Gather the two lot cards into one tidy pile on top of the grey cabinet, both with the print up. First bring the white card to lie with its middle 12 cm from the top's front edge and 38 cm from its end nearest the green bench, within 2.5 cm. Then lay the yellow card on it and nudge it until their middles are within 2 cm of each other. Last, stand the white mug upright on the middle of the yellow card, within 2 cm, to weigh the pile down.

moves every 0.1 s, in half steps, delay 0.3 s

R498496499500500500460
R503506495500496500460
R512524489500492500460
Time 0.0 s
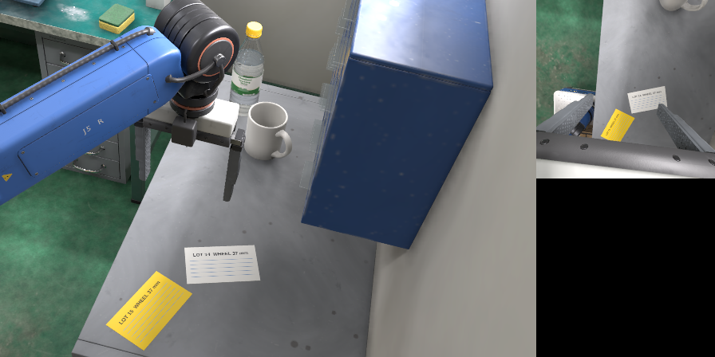C547 R498689419500600501598500480128

R524546480500486500500
R533562475500480500460
R538570472500478498478
R540572471500478498500
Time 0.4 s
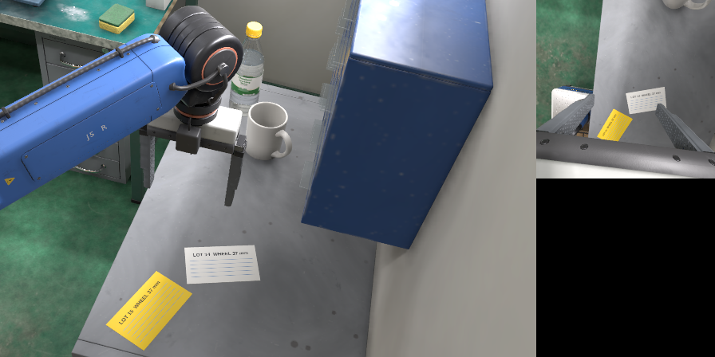C547 R500693418500600501599500484107

R538572472500478498500
R538574472500478500500
R535564475500480500500
R528550480500484498500
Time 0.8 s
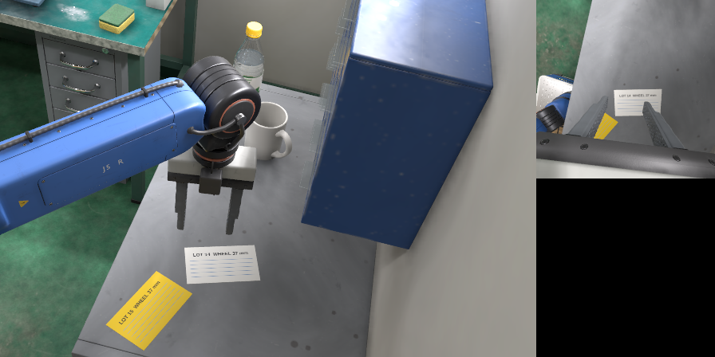C547 R508709412500600500600500500070

R515528486500490498500
R504508493
hold
hold
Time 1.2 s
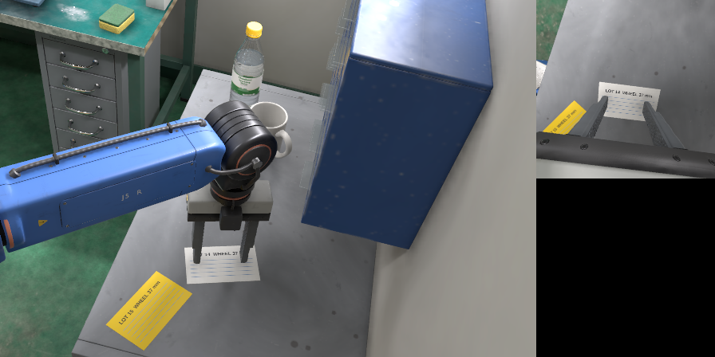C547 R515723408500600500599500513070

hold
hold
hold
R496492499
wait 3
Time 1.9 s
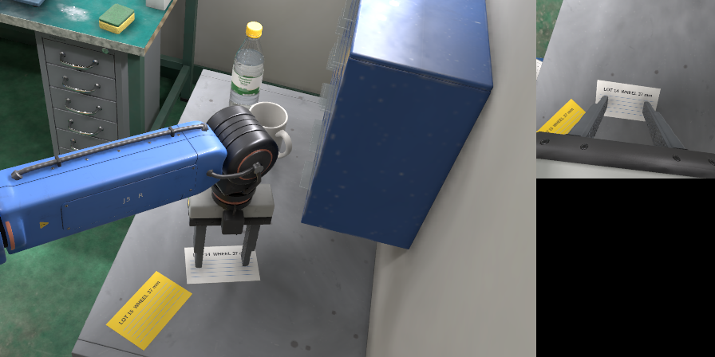C547 R516723407500600500599500514070

R501506498
R503516497
R502518500
R498512500
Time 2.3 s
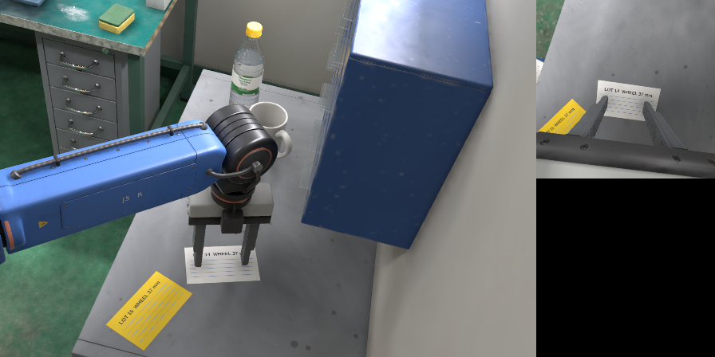C547 R515723408500600500599500514070

R497508511500502500500
R494508524500506500500
R490510542500510500500
R488510550500512500500
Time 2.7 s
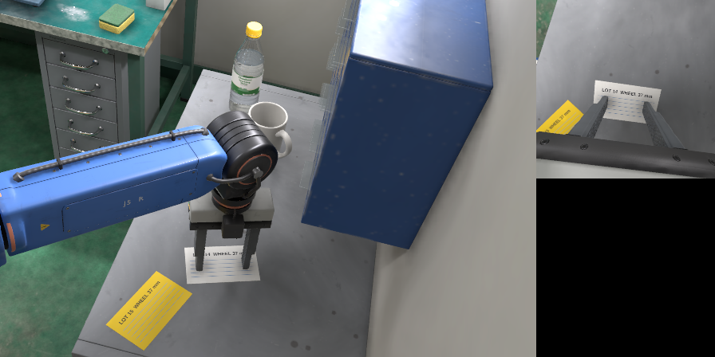C547 R516726407500600500599500514070

R487510555500514500500
R488510557500514500500
R488510557500514500500
R488510557502514500500
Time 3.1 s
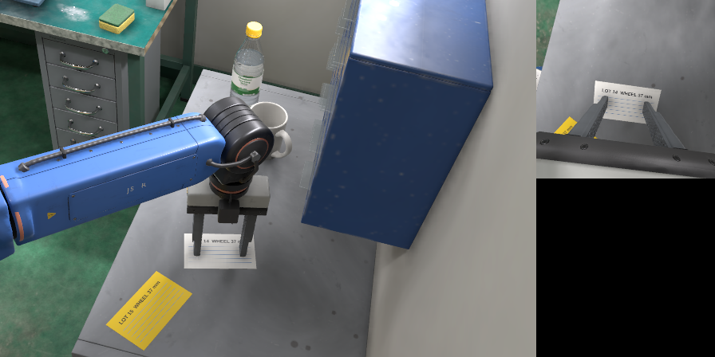C547 R514726416500600500600500507070

R488510557502514500500
R487510555500514500500
R488510557500514500500
R488510557502514500500
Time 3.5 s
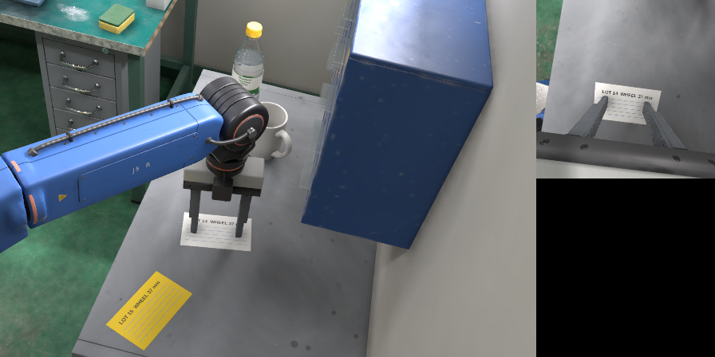C547 R512726427500600500600500497070

R486510557502514500500
R487510555500512500500
R489508546500510500500
R490508535500508500500
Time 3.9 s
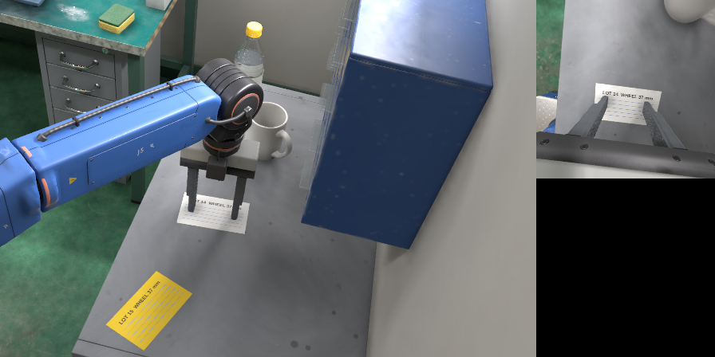C547 R510726439500600500599500487070

R493510520
hold
R499508502502502500500
hold
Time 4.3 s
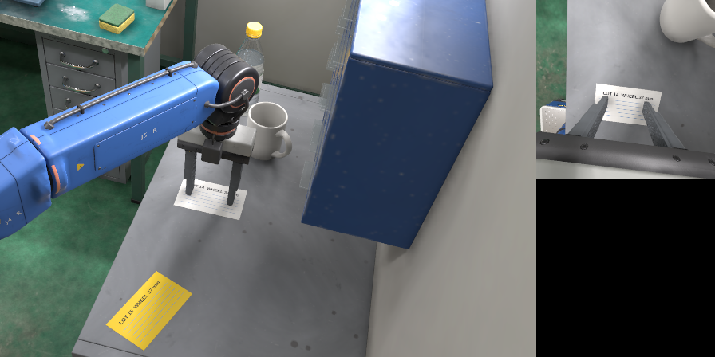C547 R508726447500600500598500480070

hold
R498494500
R497480497500498500500
R490470476500486500500
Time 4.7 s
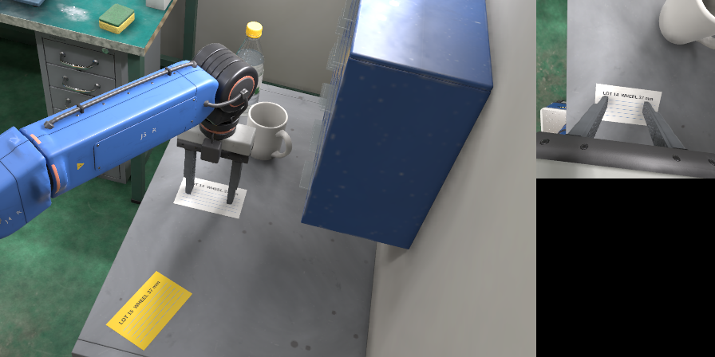C547 R508726447500600500598500479070

R481466449500472500500
R474466422500458500500
R469470403500446500500
R468478397500442500500
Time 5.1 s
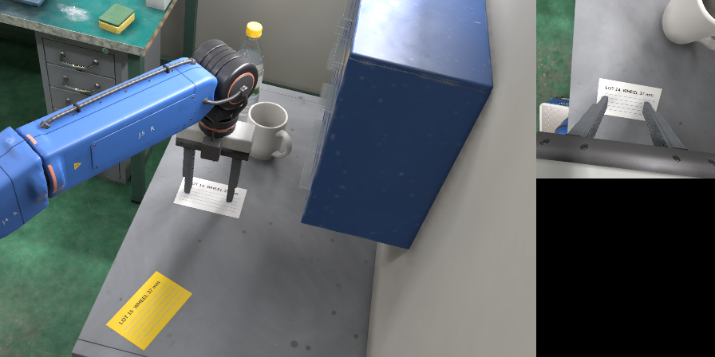C547 R507722444500600500599500486070

R468488397500442500500
R466494399498440500500
R466494399498440500500
R466496399500440500500
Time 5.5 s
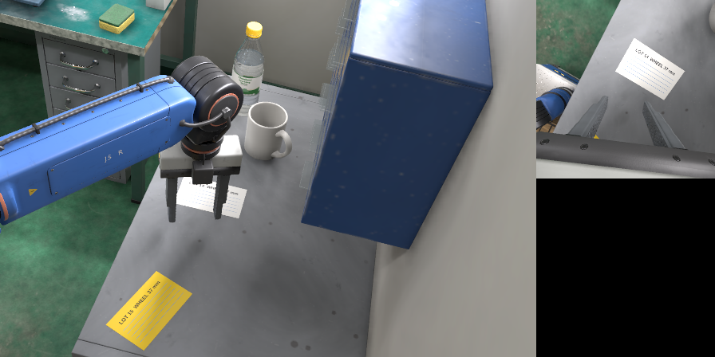C547 R501718425500600501597500525070

R468500397500442500500
R468510399498448499500
R470520406498454499500
R475522426498466500500
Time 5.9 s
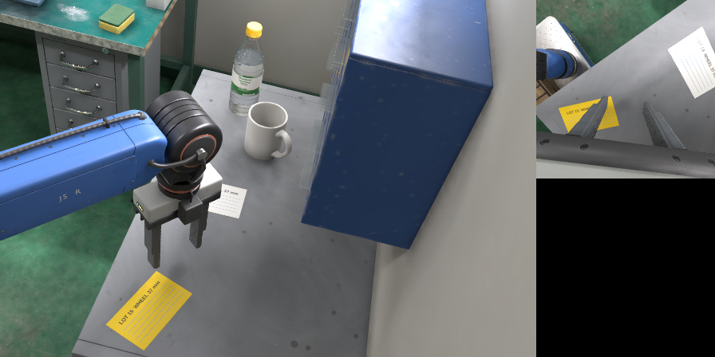C547 R494718403500600501577499564070

R483516449498478500500
R491508473498488500500
R495500489
hold
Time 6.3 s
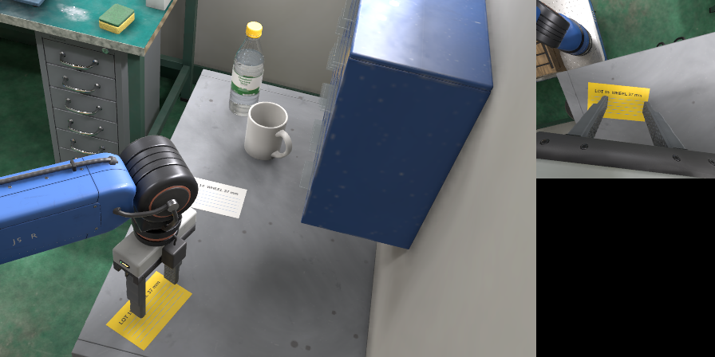C547 R489723386500600501555499584070

hold
R500504502
R503512503500502500500
R502516501
R500512500500502498500
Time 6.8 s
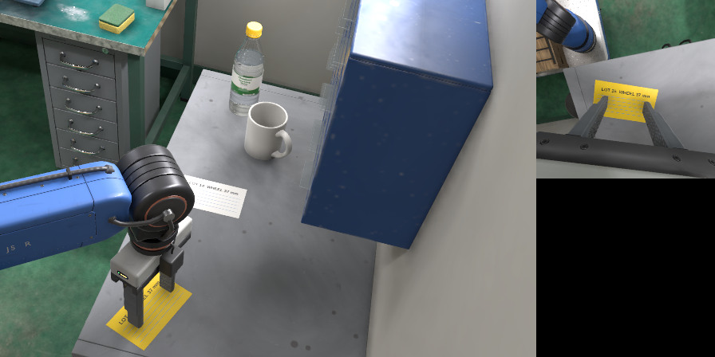C547 R488723384500600500552500586070

R496510509500508498500
R491510523500516500500
R488510536500526502500
R485510547500532500500
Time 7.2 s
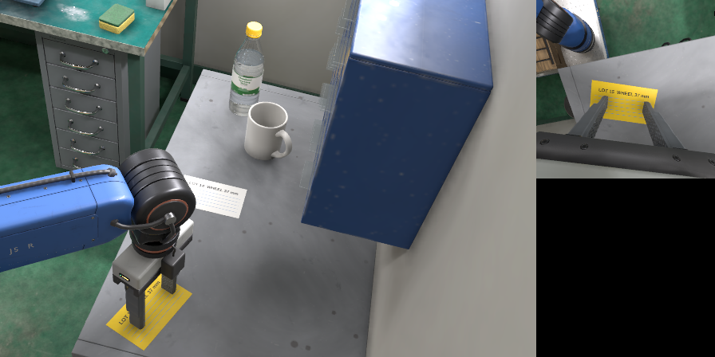C547 R489726384501600500552499585070

R484510551500534500500
R484510551500534502500
R484510551500536502500
R484510551500536500500
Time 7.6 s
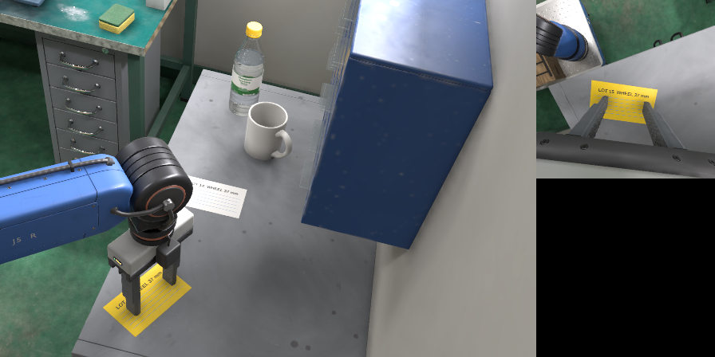C547 R487726391501600500566499575070

R484510551500534500500
R484510551500534500500
R485510553500536500500
R485510553502536500500
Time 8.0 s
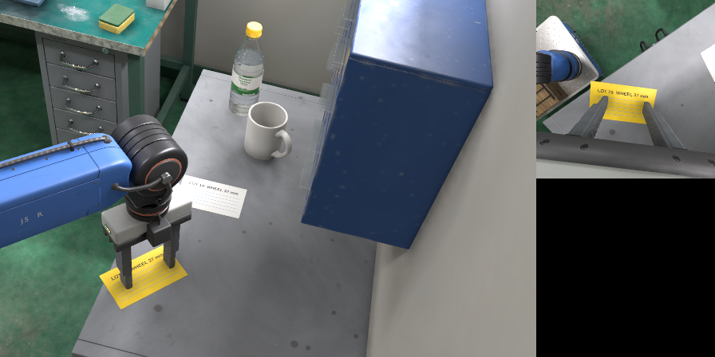C547 R485726401501600500583499556070

R484510551502534501500
R484510550502534500500
R486510543502530500500
R488510534500522500500
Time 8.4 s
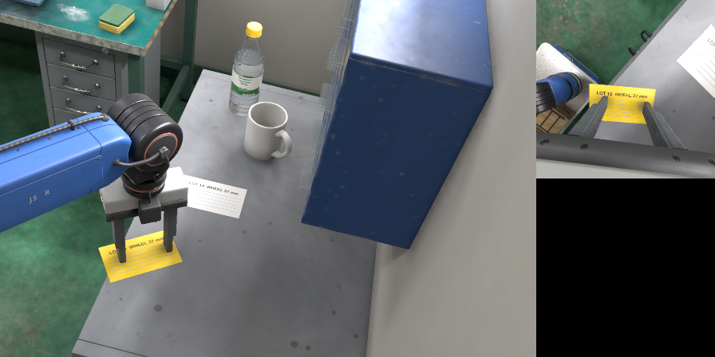C547 R482726412501600500594499534070

R495510520500512500500
R496510509
hold
hold
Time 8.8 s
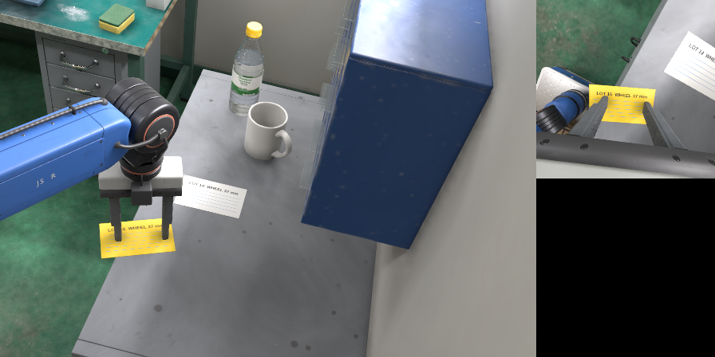C547 R479726420500600500599500514070

R498494500
R496482501501500498497
R486476495503498487500
R473476490506498474490
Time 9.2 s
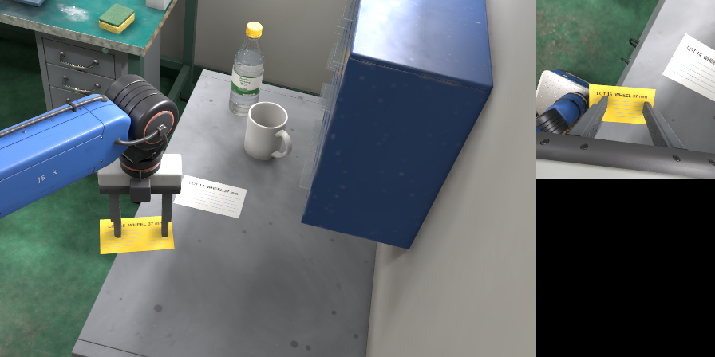C547 R479726421500600500599500512070

R458478488507496461500
R449476486509494452500
R449476486510494448500
R455480487510494448500
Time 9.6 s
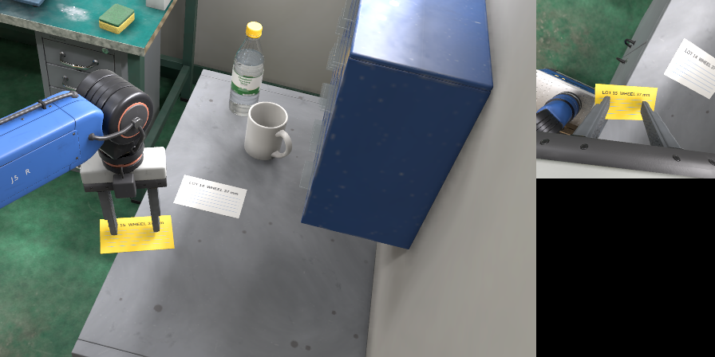C547 R475722421513599502598487513060

R463486491508496449500
R469490491508496449500
R476496494510496448500
R480500495511498448500
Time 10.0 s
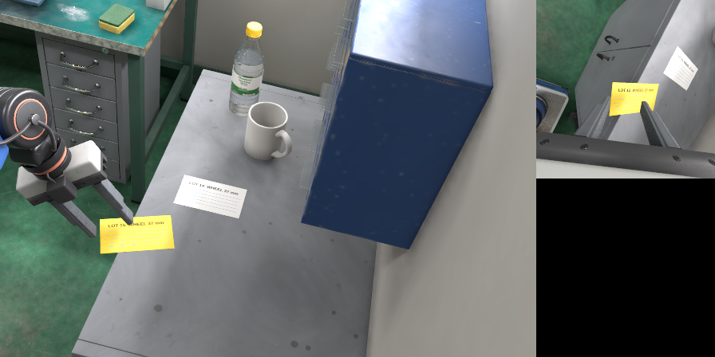C547 R466719418549587509586451515060

R484504496511498448500
R489508497511498448500
R491510498511500448500
R491508498510500448500
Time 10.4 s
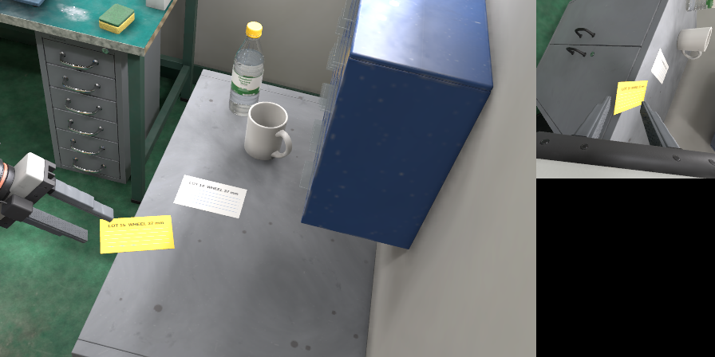C547 R461719417578561514560421511060

R506504500509500454500
R526498506508500465500
R534496506503500481500
R530494505500500492500
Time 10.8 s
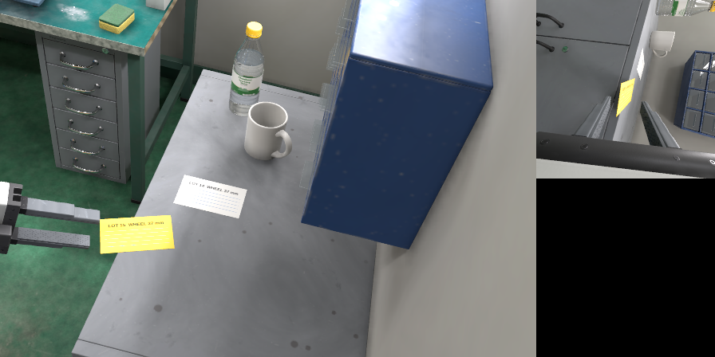C547 R459722416595526518526404505060

R519492501
hold
hold
hold
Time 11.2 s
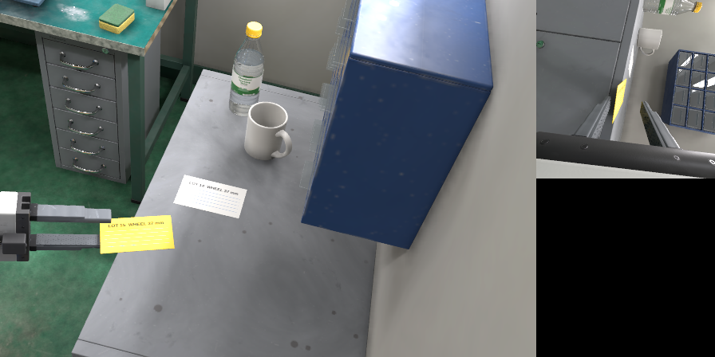C547 R466721418597513519513401503060

R498496499500500500460
R498496499500500500460
R498496499500500500460
hold
R500498498502500500460
R500498498502500500480
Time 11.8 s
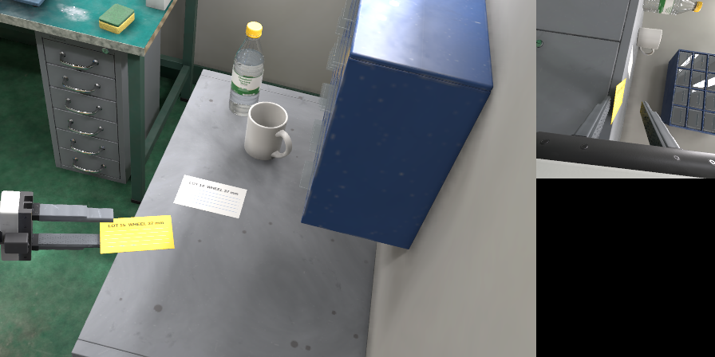C547 R467721418597514519513401503060

R498496499500500500500
hold
hold
hold
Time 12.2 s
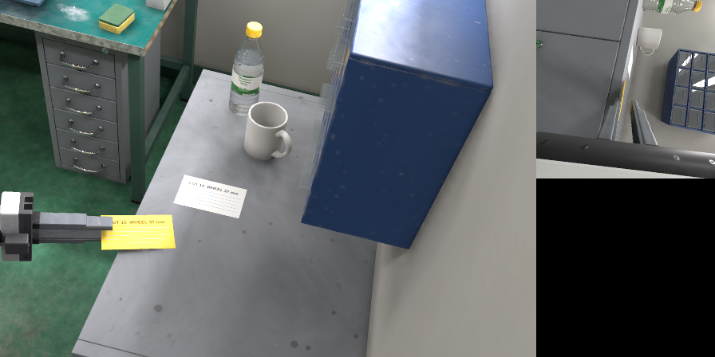C547 R467721418597513519513401502020

R505492505500502500500
R522480521500508502500
R543472541501516504500
R565472562500524506500
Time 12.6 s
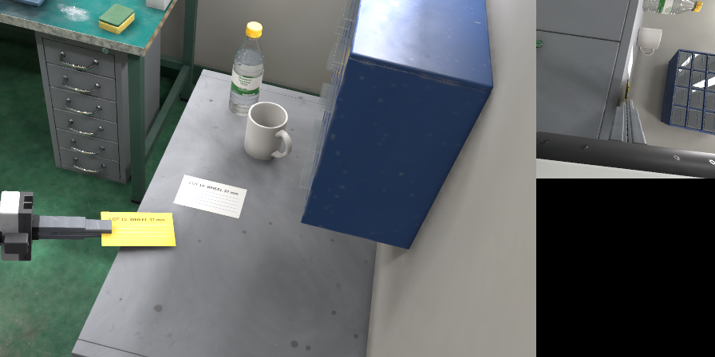C547 R467721418597514519513401503000

R579476575500530508500
R586482579500534508500
R583490576500532508500
R572502571500526506500
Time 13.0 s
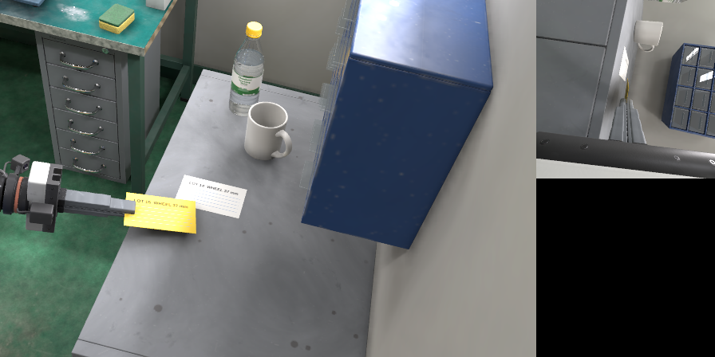C547 R478716428598518505518402501000

R555510554500518502500
R533512533
R514510515502502500500
hold
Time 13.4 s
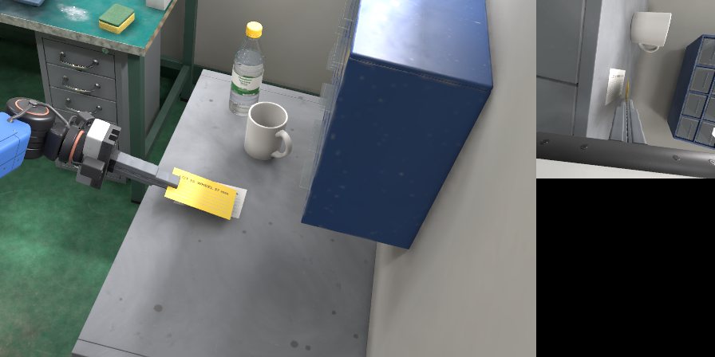C547 R495716444596524484524403496000

hold
R498496499500500498500
R498496499
hold
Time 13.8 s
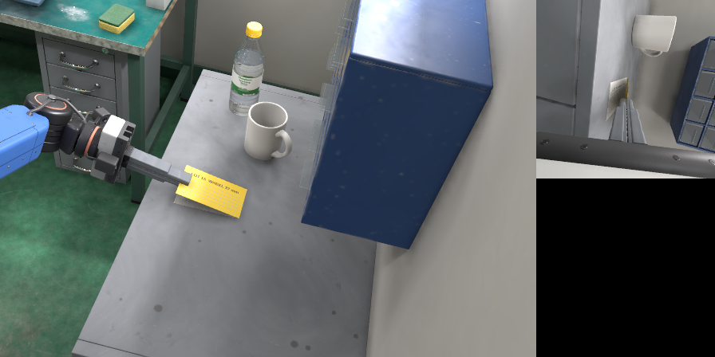C547 R498719447595524482524403495000

R498494499500500500516
hold
hold
hold
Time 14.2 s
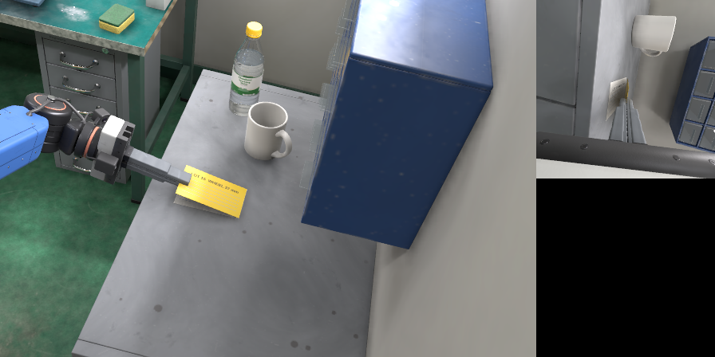C547 R498719447595524482523403495000

hold
hold
R499496496501500504500
R499498496503500514500
R500500498505500528500
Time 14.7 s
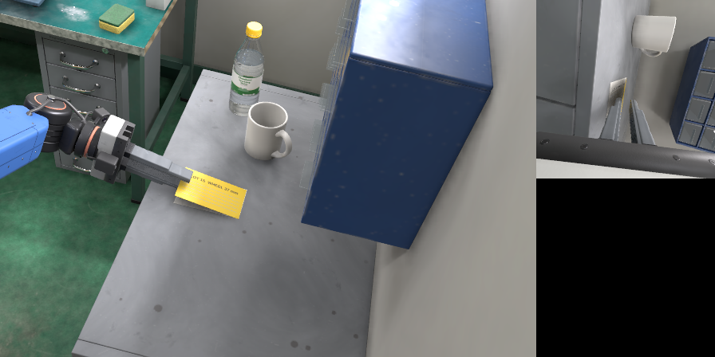C547 R498719448595524482524403495016

R498502499506500540500
R490500501508500548500
R474498503511500551500
R458492506509500545500
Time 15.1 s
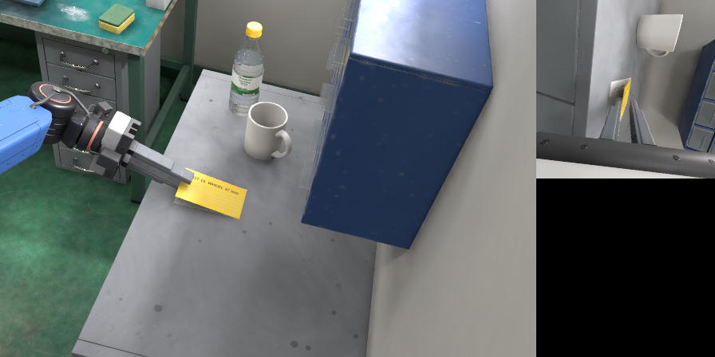C547 R498719447591538483537407493016

R446484507506500532500
R451482508504500517500
R472486503502500508500
R492494500
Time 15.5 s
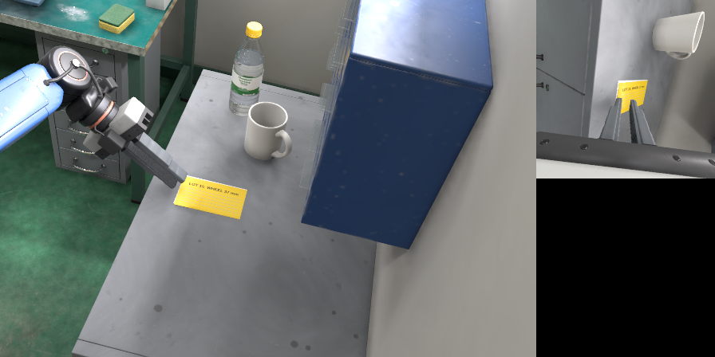C547 R492719448574566486565425488016

hold
hold
R506478507512506497505
R514460515523512494513
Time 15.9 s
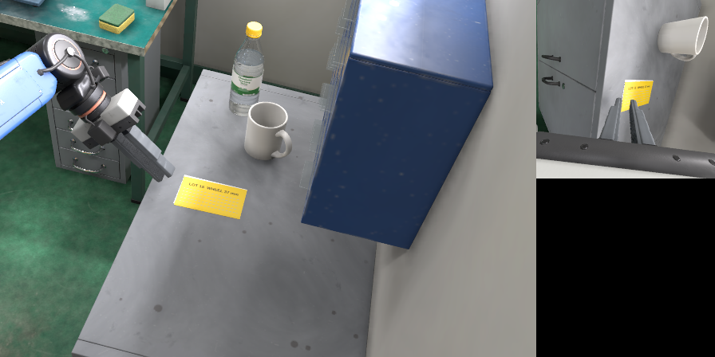C547 R487717449570571487569429487016

R522440523535516493500
R526428530543520491522
R530424536548522488500
R532430535548524488500
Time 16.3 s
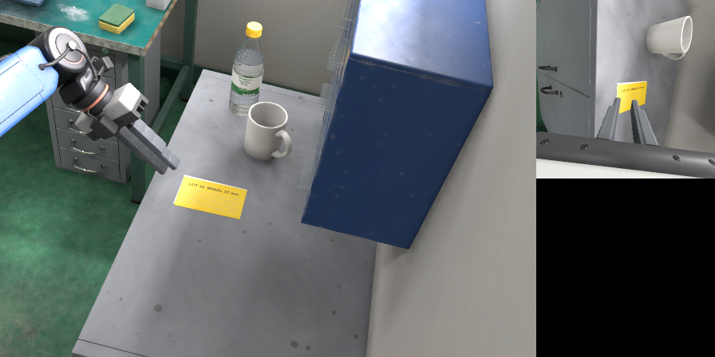C547 R489712452571570491567430475029

R534440535548524488500
R534452535548522488500
R532466537548522486500
R534478537548522486540
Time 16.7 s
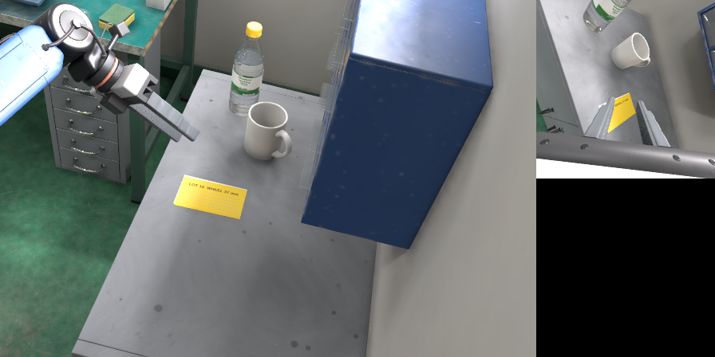C547 R496698459575566502554440442043

R537492538548522488540
R536502536548522488540
R537510538548522488540
R536514536547522488540
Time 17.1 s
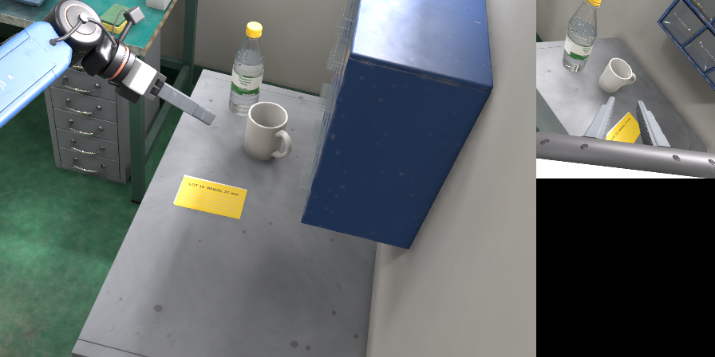C547 R504692467582557510537461416043

R530512529541518490531
R520510522531514492500
R509502510
R500496502506502499500
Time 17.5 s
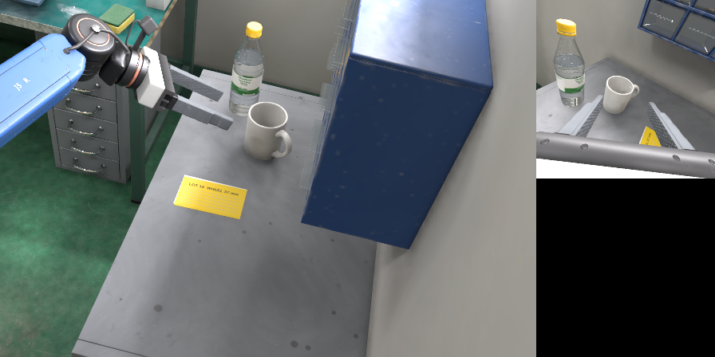C547 R512695475588546513520490402103

R498494499
hold
hold
hold
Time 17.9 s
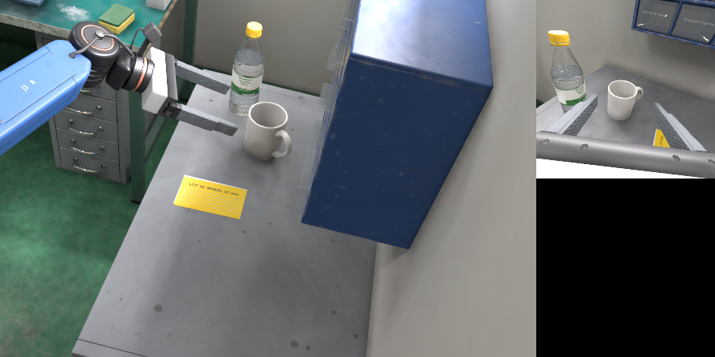C547 R514697478590542514515501401110

R509506504500500500486
R523520509
R537538515
R544546518
R547550515
R546546509
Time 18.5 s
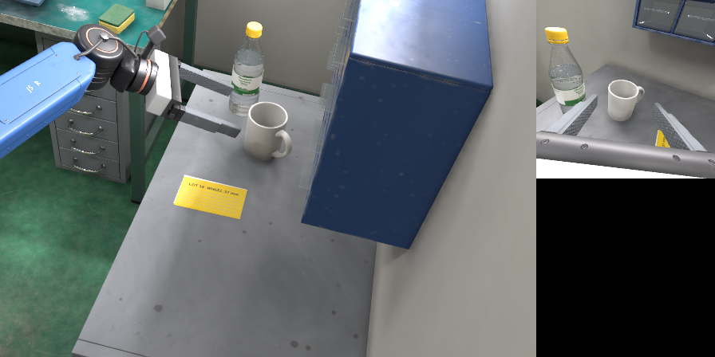C547 R517699479590542514515500401110

R547534507
R549522506
R540512504
R530504503
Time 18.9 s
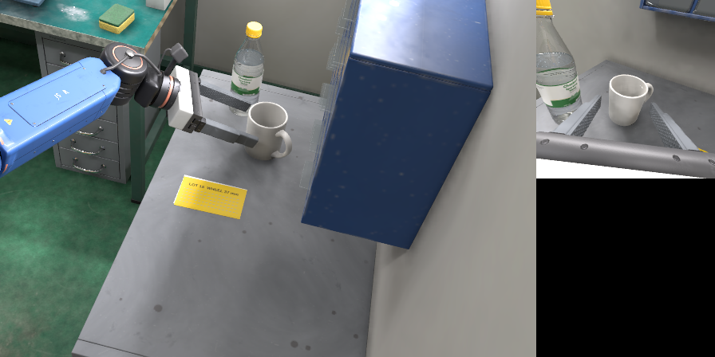C547 R527710482590542514515500401096

R513500503
R504496499
hold
hold
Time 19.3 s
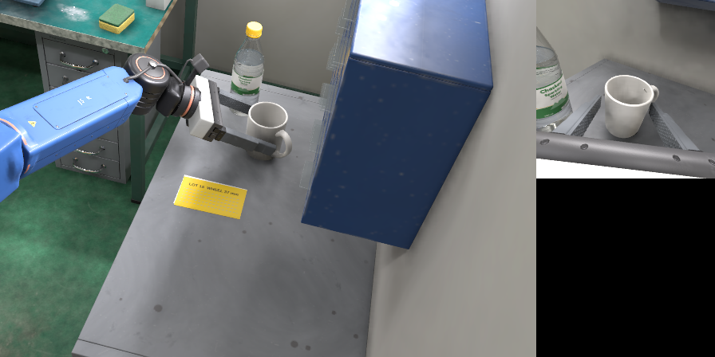C547 R536714484590542514515500401096

R498494499500500500474
hold
hold
hold
hold
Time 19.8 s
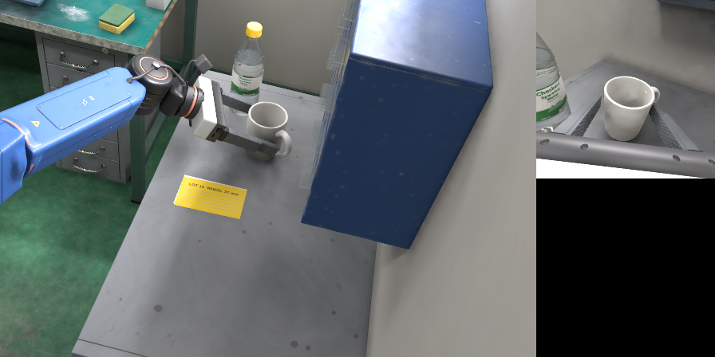C547 R537714484590542514515500401096

hold
R495494497
R491482490500500498490
R482470478
R465466453
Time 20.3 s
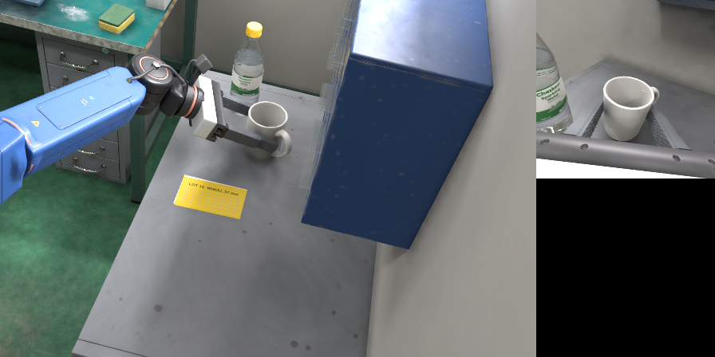C547 R537714484590542514515500401078

R449472430
R440478418
R437484415
R437488415
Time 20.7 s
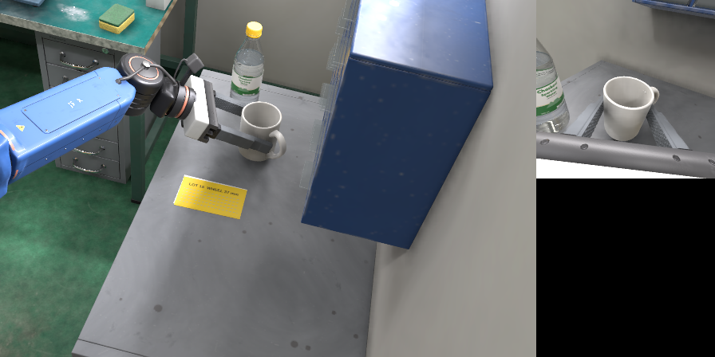C547 R532710477590542514515500401078

R440490416
R446500425
R455510437
R469516458
